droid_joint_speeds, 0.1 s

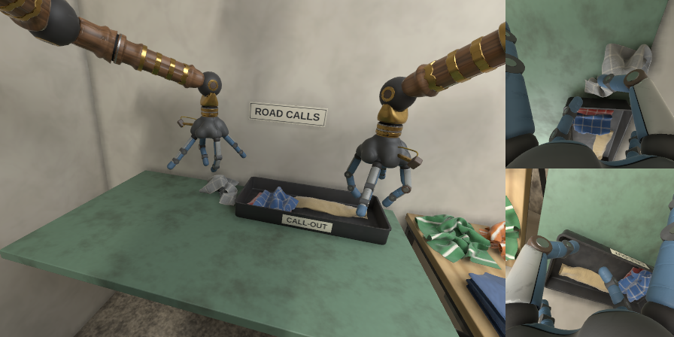R joints 54 93 -120 97 89 -60 -28, 671 -376 169, 0 0 -100, 34 94 0, 58, tips 0 -39 179, 146 0 158, 0 39 179, -146 0 158. L joints 32 80 -107 78 84 -72 -83, 767 168 151, -1 0 -100, 66 75 -1, 46, tips 0 33 179, 144 0 159, 0 -33 179, -146 0 158. Torso joints 478. Base. Camera -42 -196 485, 90 22 -36, 26 -96 6

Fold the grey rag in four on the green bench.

[0.00, 0.00, 0.00, 0.00, 0.00, 0.00, 0.00, 0.71, 0.000, 0.000, 0.000, 0.000, 0.000, 0.000, 0.000, 0.000, 0.000, 0.000, 0.000, 0.000, -0.08, -0.14, -0.01, -0.41, 0.02, 0.06, -0.84, 0.77, 0.000, 0.000, 0.000, 0.000, 0.000, 0.000, 0.000, 0.000, 0.000, 0.000, 0.000, 0.000, 0.000, 0.000, 0.000, 0.00]
